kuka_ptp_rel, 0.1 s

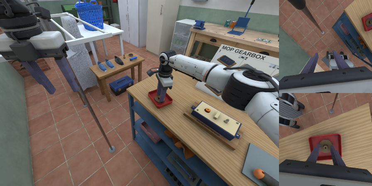R joints 84 7 -94 41 -91 82 -68, 615 -110 886, 0 0 -100, 98 21 0, 45. L joints 111 56 -85 106 -72 108 -117, 410 270 1129, 0 0 -100, 17 -98 0, 64. Torso joints 398. Camera 152 3 1370, 71 2 -70, 3 -100 0

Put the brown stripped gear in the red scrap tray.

R: PTP_REL {A1 0.18, A2 0.11, A3 0.05, A4 0.21, A5 0.05, A6 0.17, A7 0.09}
